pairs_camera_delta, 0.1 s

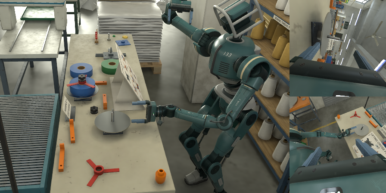R 198 -428 1824, -10 96 -27, -99 -11 0, 110. L -60 88 1783, -99 3 -15, 6 -84 -54, 109. Base. Camera 1139, 6 -84 -54

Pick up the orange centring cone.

L: position x=+15 y=-10 z=-29 rotation rx=-1.2 ry=-1.7 rz=-0.4 grip=-37
